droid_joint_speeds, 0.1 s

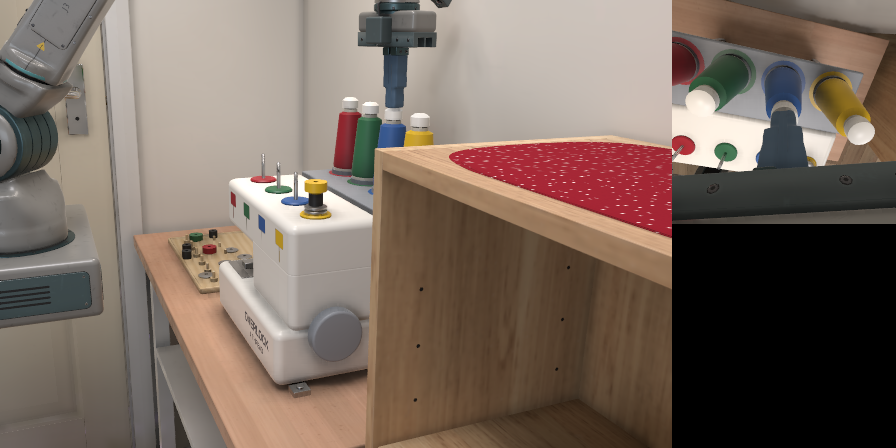R joints 33 29 15 72 -8 79 -36, 581 -231 1065, 1 -1 -100, 30 -95 1, 0. Torso joints 449. Camera 114 -1116 1160, 38 88 -27, 92 -39 2

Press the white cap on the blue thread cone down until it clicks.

[-0.01, -0.01, 0.00, -0.10, 0.00, 0.13, -0.01, 1.00, 0.001]
